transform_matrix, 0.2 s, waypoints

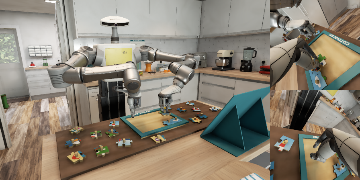R 528 -103 79, 0 1 -100, -82 57 0, 10, tips 16 32 134, 16 70 136, 7 47 80, -11 43 71. L 579 70 83, -1 -7 -100, 15 99 -7, 1, tips 16 -37 134, 17 -60 136, 7 -48 73, -11 -45 65. Base. Camera 1256 -472 412, -86 45 -24, 47 88 -3
right matrix: -0.567 -0.823 0.002 0.528 -0.823 0.567 0.011 -0.103 -0.010 0.004 -1.000 0.079; gripper: 0.010; thumb: 0.016 0.032 0.134; index: 0.016 0.070 0.136; middle: 0.007 0.047 0.080; ring: -0.011 0.043 0.071
left matrix: -0.989 0.151 -0.008 0.579 0.151 0.986 -0.066 0.070 -0.002 -0.067 -0.998 0.083; gripper: 0.001; thumb: 0.016 -0.037 0.134; index: 0.017 -0.060 0.136; middle: 0.007 -0.048 0.073; ring: -0.011 -0.045 0.065
base: 0.000 0.000 0.000

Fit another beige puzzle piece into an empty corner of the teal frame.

right matrix: -0.524 -0.852 -0.001 0.496 -0.852 0.524 0.002 -0.158 -0.001 0.002 -1.000 0.072; gripper: 0.011; thumb: 0.015 0.032 0.134; middle: 0.006 0.047 0.079; ring: -0.011 0.043 0.070
left matrix: -0.989 0.150 -0.006 0.577 0.150 0.986 -0.072 0.060 -0.005 -0.072 -0.997 0.071; gripper: 0.000; thumb: 0.017 -0.045 0.132; index: 0.018 -0.052 0.134; ring: -0.011 -0.044 0.065
